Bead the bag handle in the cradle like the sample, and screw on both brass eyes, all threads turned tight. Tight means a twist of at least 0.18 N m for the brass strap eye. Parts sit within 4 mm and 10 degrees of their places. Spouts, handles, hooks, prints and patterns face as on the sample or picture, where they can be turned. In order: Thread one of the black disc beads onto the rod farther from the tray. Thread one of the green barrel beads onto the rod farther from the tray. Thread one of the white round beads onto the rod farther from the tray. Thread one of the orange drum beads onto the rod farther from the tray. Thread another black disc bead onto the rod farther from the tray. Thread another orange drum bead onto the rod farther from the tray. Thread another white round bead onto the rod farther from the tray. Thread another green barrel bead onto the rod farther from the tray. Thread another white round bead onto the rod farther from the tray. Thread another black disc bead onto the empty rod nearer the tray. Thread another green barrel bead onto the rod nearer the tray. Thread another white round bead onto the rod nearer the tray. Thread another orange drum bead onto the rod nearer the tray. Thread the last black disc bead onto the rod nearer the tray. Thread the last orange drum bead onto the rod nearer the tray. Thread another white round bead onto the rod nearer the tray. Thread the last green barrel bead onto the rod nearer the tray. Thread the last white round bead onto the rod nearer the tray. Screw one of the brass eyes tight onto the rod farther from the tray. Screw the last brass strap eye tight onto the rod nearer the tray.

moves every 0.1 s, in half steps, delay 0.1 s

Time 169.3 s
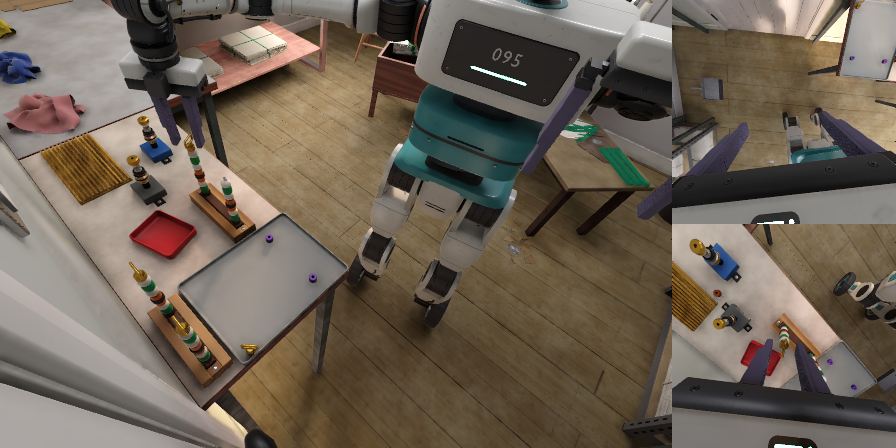C553 R431621391500600500600500507040e462571457 L585572322500600500413500549128e657526320

R500500500500392500500
R500500500500390500500
R500500500500390500500
R500500500500390500500
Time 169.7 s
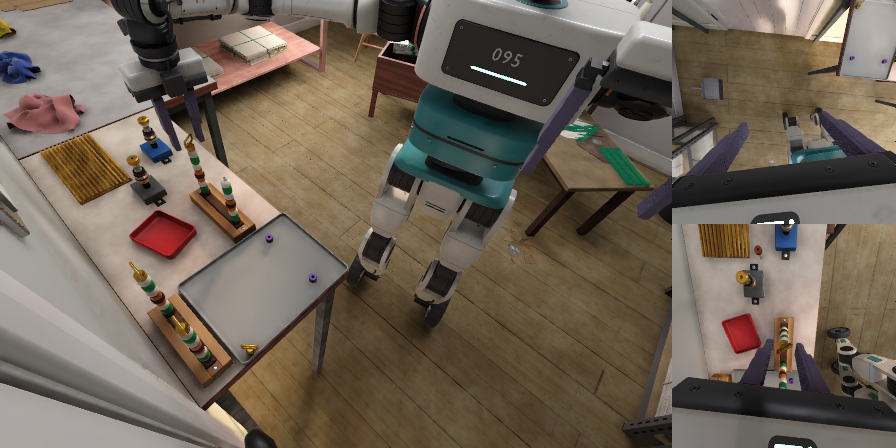C553 R431621391500600500562500578040e462571457 L585572322500600500413500549128e657526320

R500500500500392500500
R500500500500392500500e498492501
R500500500500390500500
R500500500500390500500
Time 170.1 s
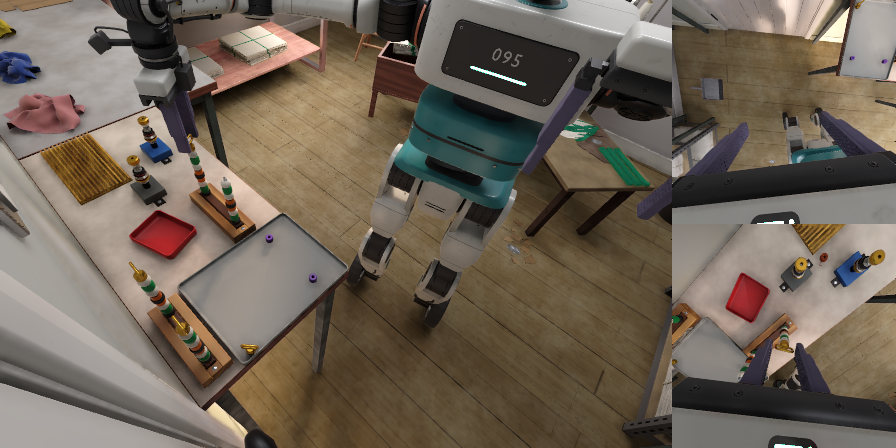C553 R431621391500600500483500599040e462570457 L585572322500600500413500549128e657526320

R500500500500392500500
R500500500500392500500
R500500500500390500500
R500500500500390500500
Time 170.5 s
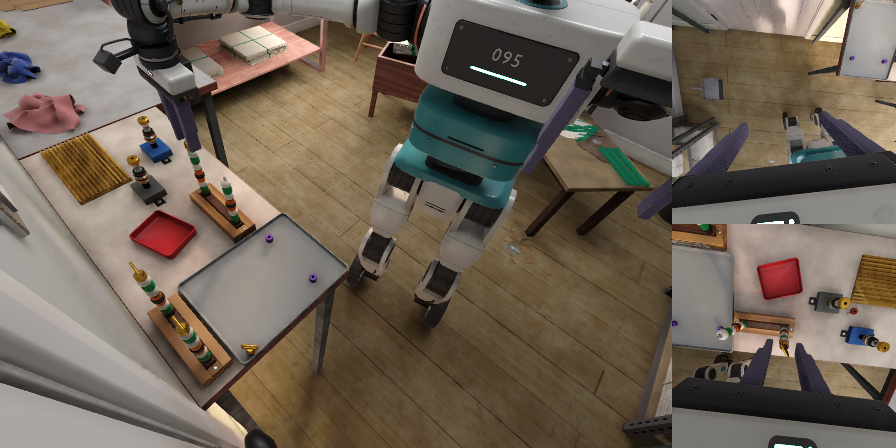C553 R431621391500600500416500554040e462571457 L585572322500600500413500549128e657526320

R500500500500392500500
R500500500500392500500
R500500500500390500500
R500500500500390500500
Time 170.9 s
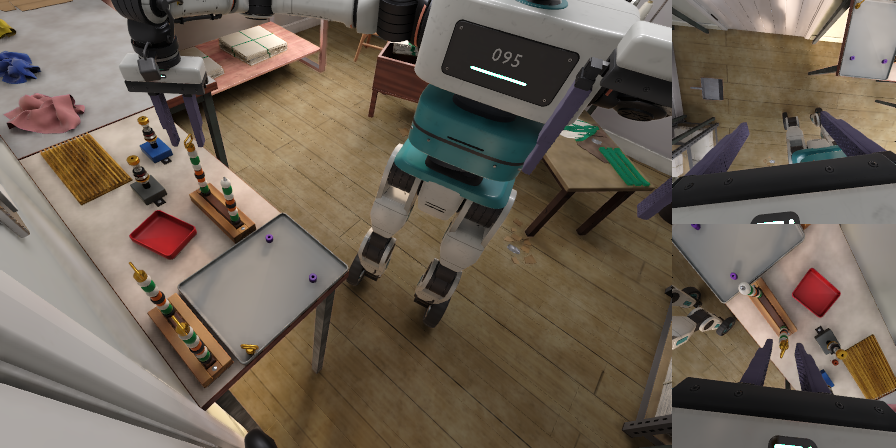C553 R431621391500600500404500473040e462571457 L585572322500600500413500549128e657526320

R500500500500390500500
R500500500502392499500e498490501
R500500500502392499500
R500500500500390500500
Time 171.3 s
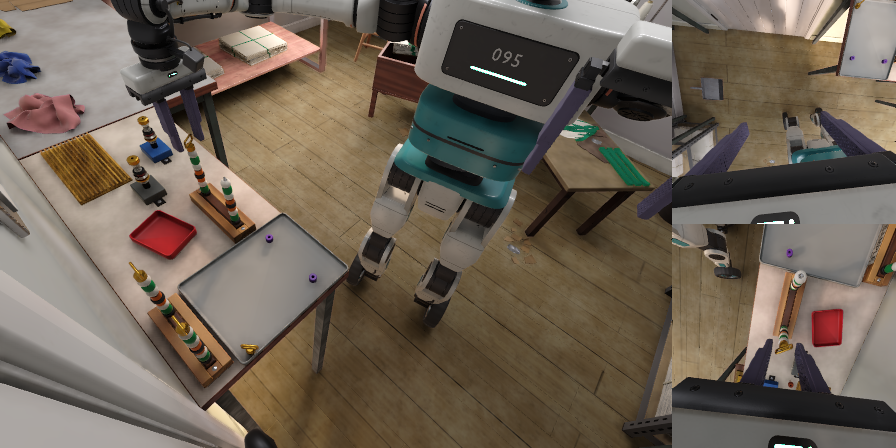C553 R431620391500600500455500411040e462570457 L585572322500600500413500549128e657526320

R500502500500390500500
R500500500500392500500
R500498500500392500500
R500500500500390500500
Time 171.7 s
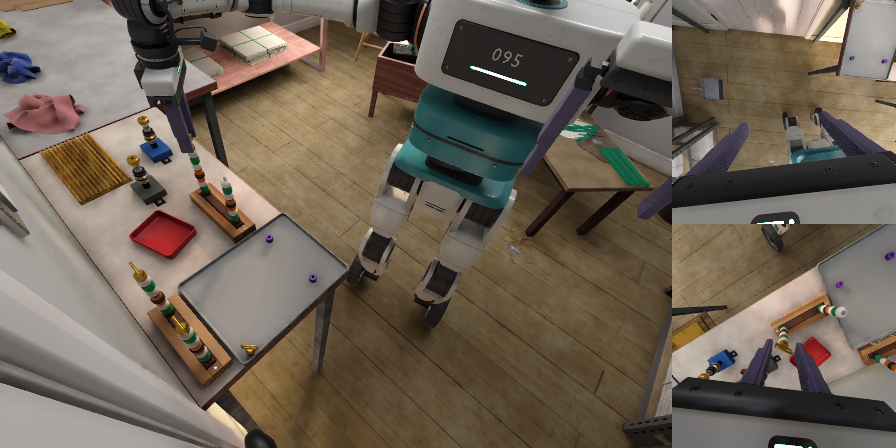C553 R431621391500600500536500407040e462570458 L585572322500600500413500549128e657526320

R500500500500390500500
R500500500500412500500
R500500500500456500500
hold
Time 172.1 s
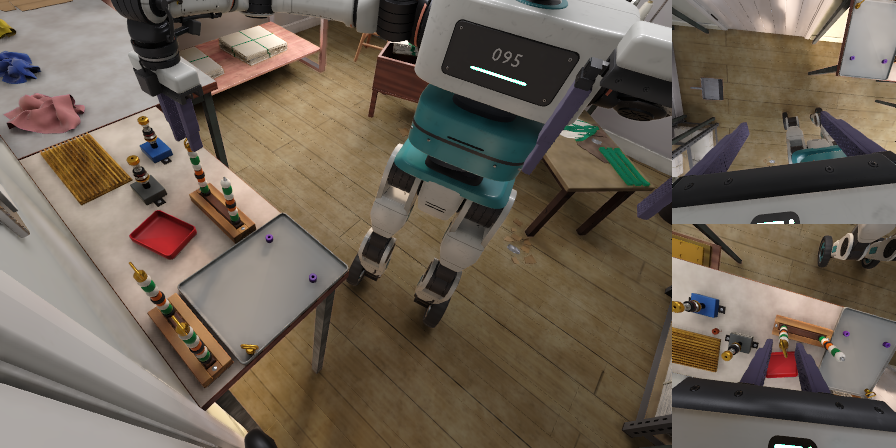C553 R431621391500600500583500445040e462570458 L585572322500600500413500549128e657526320

hold
R500500500500500500460
hold
hold
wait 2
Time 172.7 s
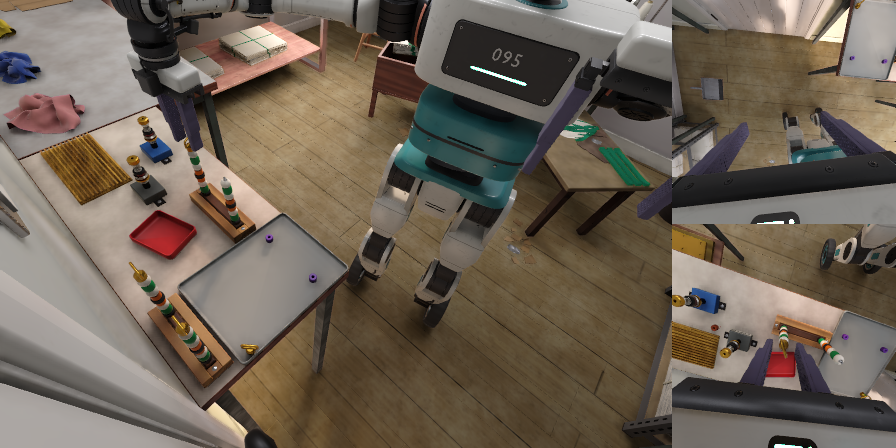C553 R431621391500600500584500445027e462570458 L585572322500600500413500549128e657526320

hold
R500500500500506500500
R500500500500542500500
R500500500500584500500
